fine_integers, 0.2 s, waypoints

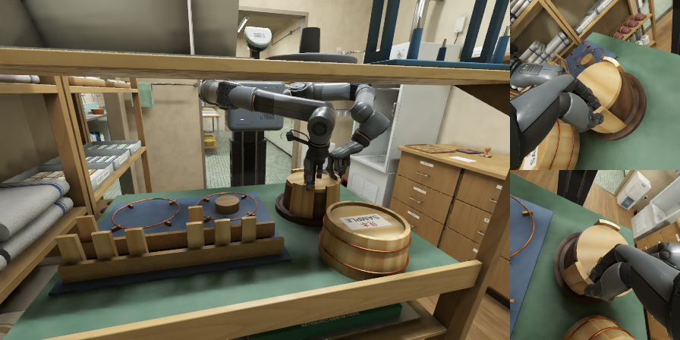R 582 70 932, 23 -12 -96, -87 42 -26, 5, tips 18 27 126, 24 49 120, 6 49 118, -13 40 67. L 521 211 938, -1 -1 -100, 11 99 -2, 6, tips 17 -34 123, 24 -55 125, 6 -56 124, -14 -43 56. Base. Camera 1245 -277 1227, -92 22 -32, 23 97 1
58195,7011,93170,-15826,25305,-3413,490,1797,2737,12567,2378,4904,11964,560,4851,11821,-1310,4015,6654,52081,21145,93759,-1691,-31250,239,556,1735,-3374,12331,2421,-5516,12474,560,-5644,12425,-1360,-4324,5623,0,0,0

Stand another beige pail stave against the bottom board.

58201,7000,93157,-15827,25305,-3405,0,1749,2389,12467,2378,4805,11965,560,4468,11581,-1330,4016,6625,52095,21122,93771,-1691,-31253,240,0,1889,-4832,11868,2324,-4600,12126,560,-5035,12151,-1352,-4334,5626,2,0,2
